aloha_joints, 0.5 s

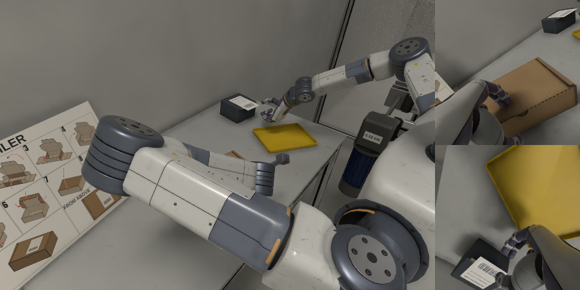R joints 115 50 -146 86 -102 22 46, 706 -404 96, 97 4 -24, -24 -1 -97, 31, tips 15 24 124, 24 70 125, 6 70 125, -10 40 66, -21 39 59. L joints 104 26 -125 132 27 -70 128, 459 23 75, 17 -22 -96, -98 6 -18, 56, tips 15 -11 124, 23 -82 125, 6 -83 126, -10 -40 66, -21 -39 59. Torso joints 686. Base. Camera 32 507 675, 59 -57 -57, -66 -75 7
[1.813, 0.458, -2.177, 2.301, 0.466, -1.217, 2.229, 0.59, 0.015, -0.011, 0.124, 0.023, -0.082, 0.125, 0.006, -0.083, 0.126, -0.010, -0.040, 0.066, -0.021, -0.039, 0.059, 2.000, 0.870, -2.551, 1.499, -1.776, 0.381, 0.811, 0.32, 0.015, 0.024, 0.124, 0.024, 0.070, 0.125, 0.006, 0.070, 0.125, -0.010, 0.040, 0.066, -0.021, 0.039, 0.059, 0.686, 0.000, 0.000, 0.000]

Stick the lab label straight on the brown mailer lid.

[1.959, 0.537, -2.196, 2.281, 0.600, -0.984, 1.992, 0.34, 0.015, -0.022, 0.124, 0.023, -0.069, 0.125, 0.006, -0.069, 0.125, -0.010, -0.040, 0.066, -0.021, -0.039, 0.059, 1.818, 0.826, -2.354, 1.316, -1.677, 0.426, 0.651, 0.32, 0.015, 0.023, 0.124, 0.023, 0.070, 0.125, 0.006, 0.070, 0.125, -0.010, 0.040, 0.066, -0.021, 0.039, 0.059, 0.686, 0.000, 0.000, 0.000]
